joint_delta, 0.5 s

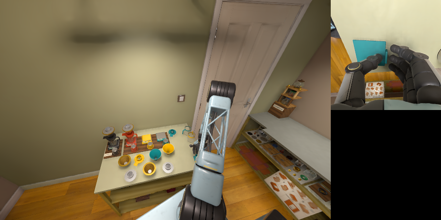R joints 48 51 1 117 -3 12 -22, 432 -408 32, 0 0 -100, 92 -40 0, 18, tips 0 -22 176, 30 20 178, 0 19 178, -30 20 179. Torso joints 632. Base. Camera 18 163 1000, 73 -38 -58, -46 -89 0

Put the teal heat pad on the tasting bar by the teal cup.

R500506500498500496500501t500500501i500500501m500500500r500500500 B500500500
